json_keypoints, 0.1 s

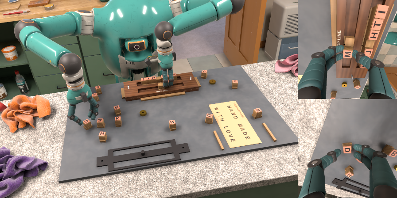R 575 -246 918, 0 0 -100, -56 83 0, 30, tips 0 -25 145, 12 23 147, -12 23 146. L 417 90 923, -7 0 -100, -100 -5 7, 17, tips 0 18 145, 12 -16 146, -12 -17 146. Base. Camera 1439 -65 1605, -80 6 -60, 14 99 -9
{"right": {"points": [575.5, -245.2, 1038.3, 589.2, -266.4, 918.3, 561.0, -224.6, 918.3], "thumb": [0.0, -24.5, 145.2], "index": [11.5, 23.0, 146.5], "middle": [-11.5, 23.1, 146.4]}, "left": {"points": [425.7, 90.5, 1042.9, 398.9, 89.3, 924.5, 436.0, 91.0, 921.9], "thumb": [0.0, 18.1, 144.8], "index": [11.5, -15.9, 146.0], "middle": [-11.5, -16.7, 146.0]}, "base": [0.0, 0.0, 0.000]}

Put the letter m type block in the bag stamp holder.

{"right": {"points": [575.9, -245.4, 1033.2, 589.6, -266.7, 913.2, 561.3, -224.7, 913.2], "thumb": [0.0, -24.6, 145.2], "index": [11.5, 22.8, 146.5], "middle": [-11.5, 22.5, 146.3]}, "left": {"points": [415.0, 89.1, 1038.1, 404.5, 88.5, 918.1, 427.0, 89.5, 918.2], "thumb": [0.0, 9.1, 141.8], "index": [11.5, -9.8, 144.0], "middle": [-11.5, -10.3, 144.0]}, "base": [0.0, -0.1, 0.000]}
